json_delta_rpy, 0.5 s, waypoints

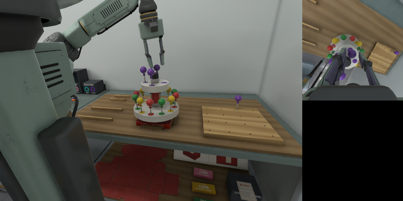R 622 -193 254, 9 -11 -99, 25 -96 12, 35. Base. Camera 6 -255 335, 92 14 -38, 12 -99 -6

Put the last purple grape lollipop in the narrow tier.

{"arm": {"position": {"x": 3.8, "y": -99.9, "z": 9.3}, "rotation": {"roll": 1.2, "pitch": 0.7, "yaw": 12.5}, "grip": 0.31}}
